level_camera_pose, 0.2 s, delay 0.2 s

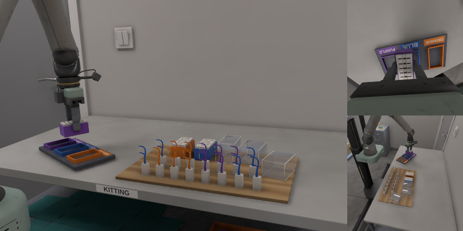R -325 270 1062, 0 100 -1, 57 0 -82, 43. Base. Camera 359, -1 23 97, 100 5 0
R419567516500600499557500418043 B500500500

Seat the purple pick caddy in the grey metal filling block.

R404570522500600499567500425040
